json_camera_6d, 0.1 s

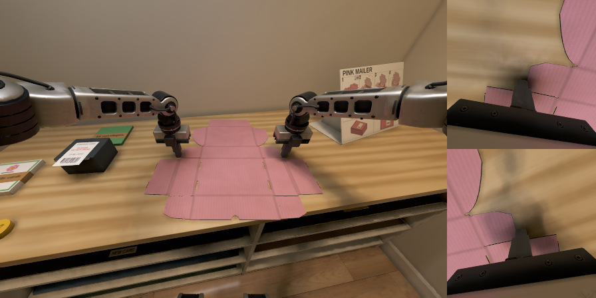R 237 20 580, 1 73 69, 100 0 -1, 0. L -175 18 581, -1 73 69, 100 0 1, 0. Base. Head 0 40. Camera 402, 0 -76 -64
{"right": {"position": [0.237, 0.020, 0.580], "rotation": [0.007, -0.688, 0.726, 1.000, -0.001, -0.009], "gripper": 0.000}, "left": {"position": [-0.175, 0.018, 0.581], "rotation": [-0.003, -0.688, 0.726, 1.000, 0.004, 0.007], "gripper": 0.000}, "base": [0.000, 0.000, 0.000], "head": [0.001, 0.701]}

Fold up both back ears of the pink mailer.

{"right": {"position": [0.234, 0.020, 0.582], "rotation": [0.003, -0.687, 0.727, 1.000, 0.003, -0.002], "gripper": 0.000}, "left": {"position": [-0.171, 0.015, 0.577], "rotation": [-0.004, -0.688, 0.726, 1.000, -0.010, -0.004], "gripper": 0.000}, "base": [0.000, 0.000, 0.000], "head": [0.000, 0.701]}
